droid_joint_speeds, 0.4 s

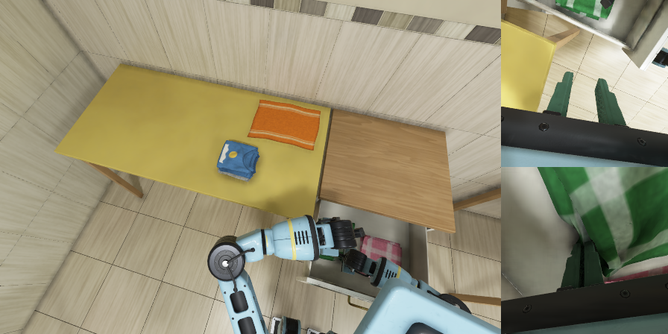R joints 97 14 -96 85 -122 82 -14, 491 -48 593, 9 -12 -99, 100 2 8, 2. L joints 148 40 -97 110 105 -90 -11, 486 169 959, 10 0 -100, -98 -17 -9, 30. Torso joints 300. Base. Camera 311 373 1787, 41 12 -90, 28 -96 -1

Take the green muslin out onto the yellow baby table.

[0.08, 0.01, 0.05, 0.08, 0.07, 0.09, 0.01, 0.96, 0.00, 0.00, 0.00, 0.00, 0.00, 0.00, 0.00, 0.72, 0.000, 0.000, 0.000, 0.000]
